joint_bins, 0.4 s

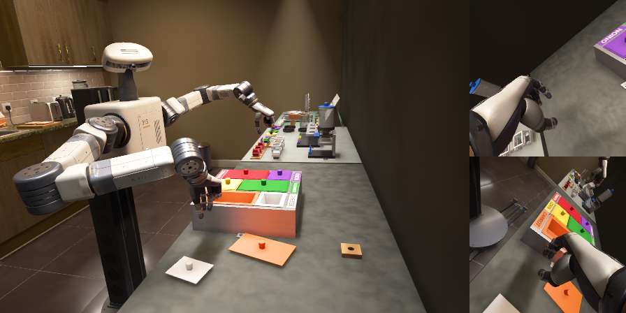R joints 59 74 -57 108 116 -76 -62, 439 -291 895, 1 1 -100, -1 100 1, 32, tips 15 23 124, 24 70 125, 6 71 125, -10 40 66, -22 39 60. L joints 132 76 -123 116 78 -64 41, 521 359 993, 0 0 -100, -100 1 0, 29, tips 11 -14 124, 21 -72 125, 6 -44 74, -9 -40 66, -22 -39 60. Torso joints 605. Base. Camera 760 -1043 1282, -26 92 -27, 96 26 -6

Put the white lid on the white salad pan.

113 147 132 91 143 112 75 87 128 128 128 128 128 128 128 128 128 128 128 128 128 128 128 128 128 128 128 128 128 128 77 128 128 128 128 128 128 128 128 128 128 128 128 128 128 128 128 128 128 128
